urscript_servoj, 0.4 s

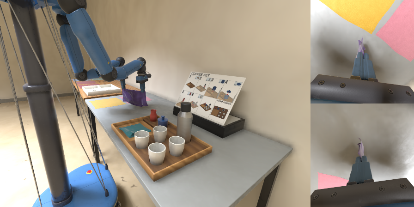R joints -25 22 85 -1 -103 -87, 537 -3 977, 8 3 -100, -92 -37 -9, 2. L joints -3 2 113 -2 -110 -66, 453 205 978, 9 3 -100, 93 37 9, 2. Torso joints 798. Base. Camera -16 -1034 1233, 52 80 -30, 84 -54 2
servoj([-0.4397, 0.3857, 1.4895, -0.0102, -1.7896, -1.5156]) # right
rq_move(250) # right
servoj([-0.0485, 0.0377, 1.9667, -0.0361, -1.9201, -1.1585]) # left
rq_move(249) # left
set_torso([0.798])
set_base([0.000, 0.000, 0.0000])

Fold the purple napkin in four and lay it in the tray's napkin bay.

servoj([-0.4390, 0.3855, 1.4889, -0.0101, -1.7885, -1.5163]) # right
rq_move(255) # right
servoj([-0.0491, 0.0381, 1.9646, -0.0364, -1.9194, -1.1589]) # left
rq_move(242) # left
set_base([0.000, 0.000, 0.0002])
